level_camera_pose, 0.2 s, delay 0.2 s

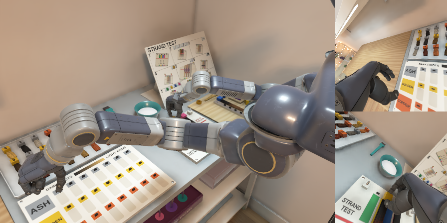R 46 647 921, 0 100 0, -69 0 72, 9, tips 15 28 124, 16 60 125, 7 45 63, -10 42 56, -22 42 51. L -275 521 428, 0 100 0, 100 0 -2, 34, tips 15 -23 124, 24 -71 125, 6 -71 125, -10 -40 66, -22 -39 60. Base. Camera 692, 2 56 83, 100 -3 0
R512662480500600500431500572009t500500500i500500500m500500500r500500500l500500500 L431630357500600500600500498034t500500500i500500500m500500500r500500500l500500500 B500500500

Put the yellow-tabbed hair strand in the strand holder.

R511664480500600500431500572000t501515495i502486495l501500501 Ll501500500
